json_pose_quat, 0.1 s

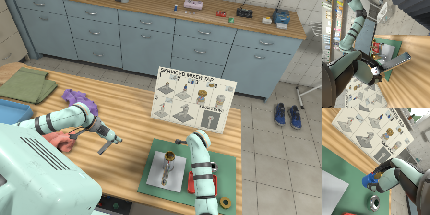R 547 -276 134, 1 -1 -100, 98 -18 1, 28, tips 13 19 104, 18 60 105, 4 59 105. L 432 69 212, 41 -10 -91, 24 97 0, 19, tips 5 -23 103, 18 -52 105, 5 -56 106. Base. Camera -51 -203 1001, 67 11 -74, 23 -97 6
{"right": {"position": [0.547, -0.276, 0.134], "rotation": [0.007, 0.768, 0.640, -0.001], "gripper": 0.028, "thumb": [0.013, 0.019, 0.104], "index": [0.018, 0.060, 0.105], "middle": [0.004, 0.059, 0.105]}, "left": {"position": [0.432, 0.069, 0.212], "rotation": [0.213, 0.119, 0.969, -0.027], "gripper": 0.019, "thumb": [0.005, -0.023, 0.103], "index": [0.018, -0.052, 0.105], "middle": [0.005, -0.056, 0.106]}, "base": [0.000, 0.000, 0.000]}

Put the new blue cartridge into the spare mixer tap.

{"right": {"position": [0.535, -0.258, 0.144], "rotation": [0.000, 0.615, 0.789, 0.002], "gripper": 0.013, "thumb": [0.014, 0.039, 0.099], "index": [0.017, 0.047, 0.102], "middle": [0.004, 0.052, 0.103]}, "left": {"position": [0.432, 0.070, 0.212], "gripper": 0.004, "thumb": [0.017, -0.061, 0.084], "index": [0.016, -0.024, 0.091], "middle": [0.004, -0.040, 0.099]}}
